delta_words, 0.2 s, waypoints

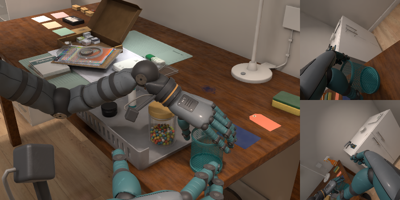R 14 290 342, 16 16 97, 98 9 -18, 96, tips 15 -12 123, 21 106 124, 4 106 125, -13 107 122, -28 104 102. L 129 525 703, 39 91 17, -74 19 64, 96, tips 15 12 123, 21 -106 124, 4 -106 125, -13 -107 122, -28 -104 102. Camera 1355, -1 50 87, 100 1 0

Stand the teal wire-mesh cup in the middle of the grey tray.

R right 0 L down 1 close 10t500490501i500510501m500510500r500511500l500507504
